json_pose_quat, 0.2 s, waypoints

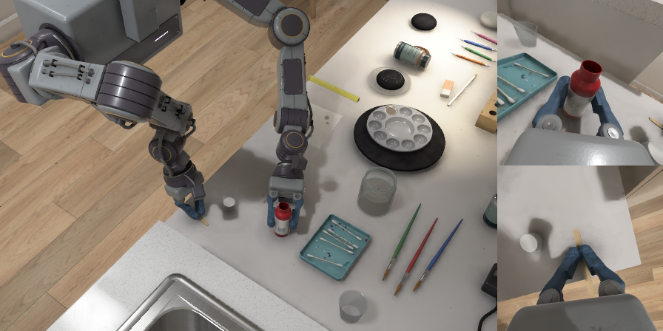R 315 -118 15, 37 -4 -93, -11 -99 0, 0. L 489 -47 45, 46 -86 -21, -88 -47 0, 28. Base. Camera 841 -645 1025, -38 53 -76, 81 59 0
{"right": {"position": [0.315, -0.118, 0.015], "rotation": [0.011, 0.980, -0.054, 0.189], "gripper": 0.000}, "left": {"position": [0.489, -0.047, 0.045], "rotation": [0.324, 0.666, -0.402, 0.539], "gripper": 0.028}, "base": [0.000, 0.000, 0.000]}

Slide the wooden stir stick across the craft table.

{"right": {"position": [0.307, -0.117, 0.014], "rotation": [0.010, 0.981, -0.054, 0.186]}, "left": {"position": [0.488, -0.047, 0.044], "rotation": [0.323, 0.666, -0.402, 0.539], "gripper": 0.000}}
